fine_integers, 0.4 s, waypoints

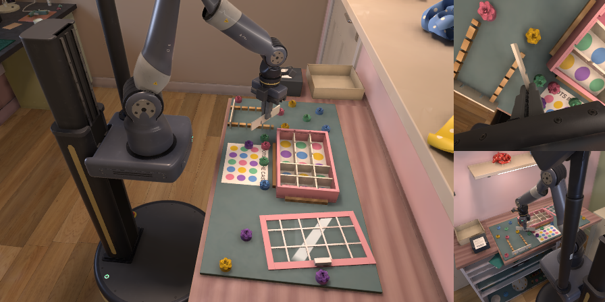R 430 129 98, -1 0 -100, 78 -62 -1, 3. Base. Camera 391 -794 734, -8 75 -66, 99 10 0
43016,12897,9768,-28232,-13653,106,290,0,0,0

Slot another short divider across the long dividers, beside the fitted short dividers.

50445,5386,9705,-30869,-5704,53,336,-5,-22,-1
